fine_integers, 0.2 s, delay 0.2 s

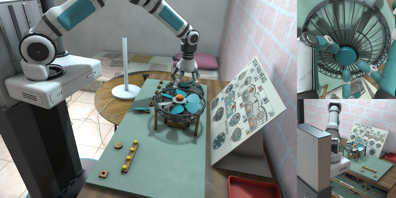R 506 455 66, 0 0 -100, 100 9 0, 50, tips 0 -34 134, 107 -35 132, 19 25 132, -19 26 132, -111 -37 129. Base. Camera 731 -505 567, -35 78 -52, 91 41 0
50565,45475,6620,21178,23178,-28,4961,0,-3428,13414,10721,-3546,13200,1880,2542,13211,-1929,2618,13234,-11112,-3662,12948,0,0,0

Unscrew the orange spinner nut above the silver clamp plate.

50495,45412,8178,23598,20717,-68,4805,0,-3265,13355,10992,-3619,13109,1896,2604,13271,-1856,2543,13327,-11135,-3668,13037,-3,19,-1
